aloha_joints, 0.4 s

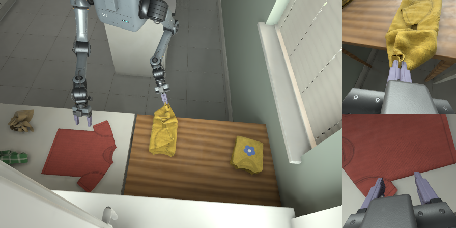R joints 28 -4 -30 68 -5 -71 25, 620 -5 883, 42 8 -91, 20 -98 0, 67. L joints -48 1 -1 118 36 -22 -10, 249 393 836, 59 52 -61, 41 -85 -32, 5. Torso joints 518. Base. Camera 1089 684 2093, -51 -15 -84, -35 93 5
[-0.839, 0.010, -0.025, 2.066, 0.624, -0.385, -0.178, 0.05, 0.482, -0.078, -0.528, 1.193, -0.092, -1.233, 0.438, 0.71, 0.518, 0.000, 0.000, 0.000]

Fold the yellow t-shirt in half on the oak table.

[-0.797, 0.018, -0.050, 2.055, 0.610, -0.398, -0.217, 0.07, 0.482, -0.078, -0.527, 1.193, -0.093, -1.232, 0.437, 0.71, 0.518, 0.000, 0.000, 0.056]
